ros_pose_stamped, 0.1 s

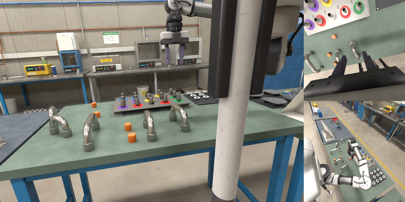R 563 122 266, 0 0 -100, -4 -100 0, 48. Base. Camera -144 342 313, 95 -15 -29, -17 -98 -6
pose: {position: {x: 0.5631, y: 0.1222, z: 0.2662}, orientation: {x: -1.000, y: 0.019, z: 0.002, w: 0.002}}
gripper: {position: 0.0480}
base: {forward: 0.0000, left: 0.0000, turn_left: 0.000}

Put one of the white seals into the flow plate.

pose: {position: {x: 0.5880, y: 0.0725, z: 0.2668}, orientation: {x: -1.000, y: 0.027, z: -0.001, w: -0.001}}
base: {forward: -0.0002, left: 0.0002, turn_left: 0.000}
